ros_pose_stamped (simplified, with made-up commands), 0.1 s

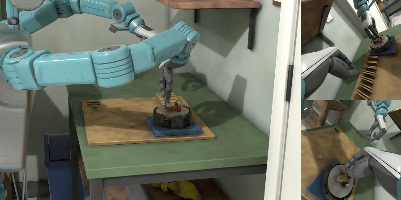R 555 -283 124, 0 0 -100, 21 98 0, 5, tips 15 37 124, 23 56 125, 6 57 125. L 625 -67 175, 14 -21 -97, -53 81 -26, 1, tips 16 -35 124, 16 -59 125, 7 -43 74. Base. Camera -154 -1614 561, 42 86 -29, 90 -44 1
right_pose: {position: {x: 0.5550, y: -0.2827, z: 0.1235}, orientation: {x: -0.104, y: -0.995, z: 0.002, w: 0.002}}
right_gripper: {position: 0.0047}
right_thumb: {thumb_x: 0.0153, thumb_y: 0.0369, thumb_z: 0.1244}
right_index: {index_x: 0.0234, index_y: 0.0565, index_z: 0.1250}
right_middle: {middle_x: 0.0061, middle_y: 0.0567, middle_z: 0.1251}
left_pose: {position: {x: 0.6253, y: -0.0669, z: 0.1749}, orientation: {x: -0.287, y: 0.949, z: -0.124, w: 0.038}}
left_gripper: {position: 0.0009}
left_thumb: {thumb_x: 0.0157, thumb_y: -0.0350, thumb_z: 0.1242}
left_index: {index_x: 0.0157, index_y: -0.0586, index_z: 0.1254}
left_middle: {middle_x: 0.0065, middle_y: -0.0432, middle_z: 0.0745}
base: {forward: 0.0000, left: 0.0000, turn_left: 0.000}

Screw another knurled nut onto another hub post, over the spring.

right_pose: {position: {x: 0.5555, y: -0.2817, z: 0.1235}, orientation: {x: 0.140, y: -0.990, z: -0.001, w: -0.001}}
right_gripper: {position: 0.0048}
right_thumb: {thumb_x: 0.0152, thumb_y: 0.0367, thumb_z: 0.1244}
right_middle: {middle_x: 0.0069, middle_y: 0.0561, middle_z: 0.1248}
left_pose: {position: {x: 0.6250, y: -0.0667, z: 0.1752}, orientation: {x: -0.286, y: 0.949, z: -0.124, w: 0.038}}
left_gripper: {position: 0.0014}
left_thumb: {thumb_x: 0.0156, thumb_y: -0.0344, thumb_z: 0.1243}
left_index: {index_x: 0.0156, index_y: -0.0587, index_z: 0.1254}
left_middle: {middle_x: 0.0068, middle_y: -0.0433, middle_z: 0.0740}
base: {forward: -0.0003, left: 0.0000, turn_left: 0.000}
